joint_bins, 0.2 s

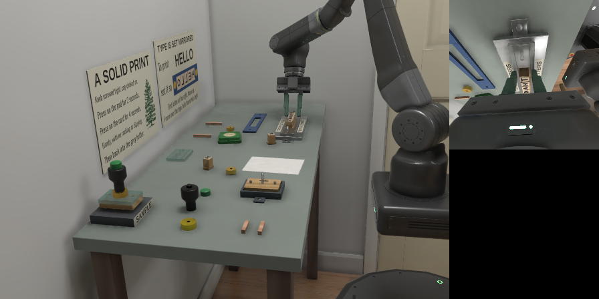R joints 36 33 81 19 79 49, 426 -249 41, 1 39 -92, -100 2 0, 30. Torso joints 295. Base. Camera 289 1219 441, 24 -91 -33, -97 -23 -6

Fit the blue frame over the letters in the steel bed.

128 127 127 128 129 128 70 128 128 128 128
